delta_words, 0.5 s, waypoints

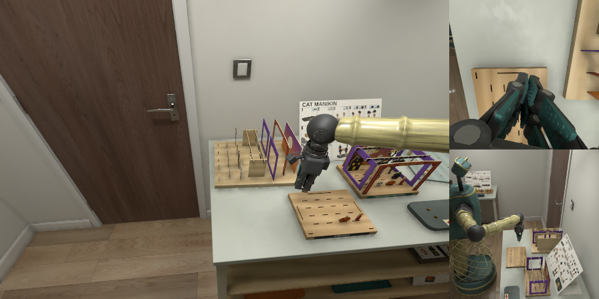R 278 533 482, -1 100 0, 22 0 98, 2. Base. Camera 673, 0 62 79, 100 0 0

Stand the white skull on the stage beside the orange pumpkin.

R right 78 down 42 near 71 ccw 16 tipright 1 close 2 B500500500
